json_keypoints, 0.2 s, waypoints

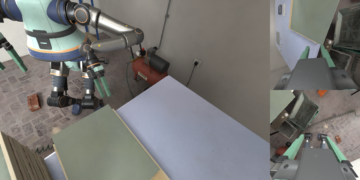R 409 39 244, 0 0 -100, 0 -100 0, 80. L 385 387 91, 54 42 -73, -27 -74 -62, 40. Camera 781 528 594, -66 0 -75, -6 100 6
{"right": {"points": [408.7, 38.8, 364.2, 408.8, 88.7, 244.2, 408.8, -11.3, 244.2]}, "left": {"points": [319.9, 336.5, 178.5, 376.8, 364.4, 72.3, 392.8, 408.7, 109.4]}}

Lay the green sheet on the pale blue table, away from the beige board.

{"right": {"points": [409.0, 38.3, 364.1, 409.0, 88.3, 244.1, 409.0, -11.7, 244.1]}, "left": {"points": [326.2, 300.0, 144.3, 392.4, 339.1, 47.4, 408.0, 376.4, 91.7]}}
